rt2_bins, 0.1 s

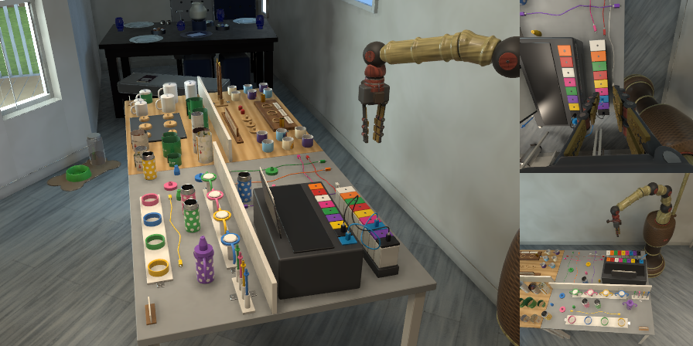R 217 -653 392, 3 8 -100, -93 37 0, 28. Base. Camera 1446 451 1102, -50 -73 -47, -82 57 -1

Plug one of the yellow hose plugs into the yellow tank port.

0 129 127 128 128 128 128 200 142 135 128
